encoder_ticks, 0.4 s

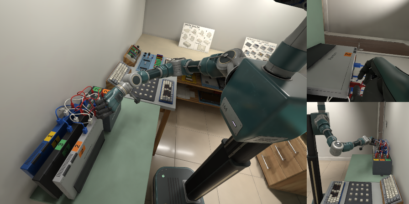R joints 33 51 -46 105 93 -22 -97, 595 -86 229, 83 23 -50, -14 97 22, 7, tips 18 32 106, 18 63 108, 7 43 74, -10 40 65, -21 39 59. Torso joints 793. Base. Camera 440 329 716, -14 -72 -68, -99 4 16
2428,2631,1521,3239,3109,1793,943,7,18,32,106,18,63,108,7,43,74,-10,40,65,-21,39,59,793,0,0,2048

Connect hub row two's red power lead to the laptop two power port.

2424,2695,1500,3325,3043,1829,1047,6,18,32,107,17,62,108,7,43,75,-10,40,66,-21,39,59,793,0,0,2048
